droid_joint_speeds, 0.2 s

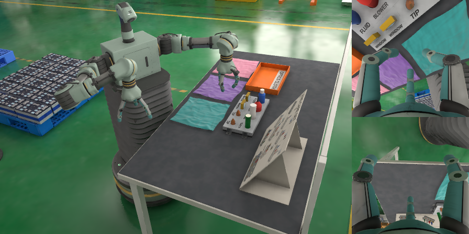R joints 98 44 -74 119 -124 133 119, 407 -196 166, 0 0 -100, 0 100 0, 142, tips 0 -82 147, 71 41 147, -71 41 147. L joints 90 51 -69 100 -143 144 -73, 486 302 150, 0 0 -100, 39 -92 0, 58, tips 0 37 147, 32 -18 147, -32 -19 147. Torso joints 253. Base. Camera 1565 -651 990, -70 41 -58, 56 83 -9

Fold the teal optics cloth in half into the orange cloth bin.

[0.00, 0.00, 0.00, 0.00, 0.00, 0.00, 0.00, 0.00, 0.000, 0.000, 0.000, 0.000, 0.000, 0.000, 0.000, 0.000, 0.000, 0.05, -0.27, -0.08, -0.22, 0.01, -0.08, -0.08, 0.59, 0.000, 0.000, 0.000, 0.000, 0.000, 0.000, 0.000, 0.000, 0.000, 0.000, -0.009, -0.003, 0.18]
